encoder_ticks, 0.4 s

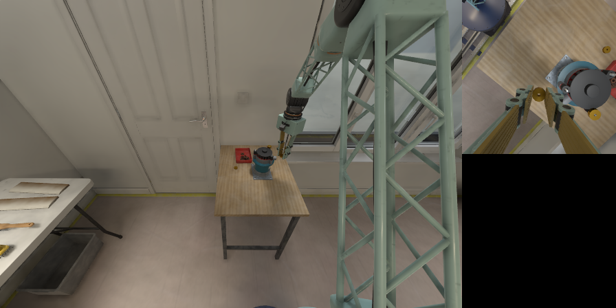R joints 8 38 98 0 44 -130, 812 -104 254, -1 0 -100, 84 54 -1, 27. Torso joints 147. Base. Camera 67 210 830, 79 0 -61, 0 -100 0
2134,2480,3166,2046,2554,569,27,147,0,0,2048

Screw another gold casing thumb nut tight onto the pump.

2097,2515,3092,2048,2587,191,18,147,0,0,2048
